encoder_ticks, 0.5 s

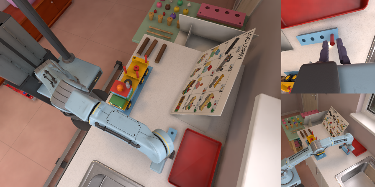R joints 18 52 20 53 -36 75 -24, 759 -113 82, 23 1 -97, 1 -100 -1, 21. Torso joints 483. Base. Camera 709 -151 769, -21 32 -92, 90 42 -6
2252,2643,2273,2647,1638,2904,1777,21,483,0,0,2048

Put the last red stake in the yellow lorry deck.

2257,2648,2273,2662,1644,2881,1785,21,484,0,0,2048
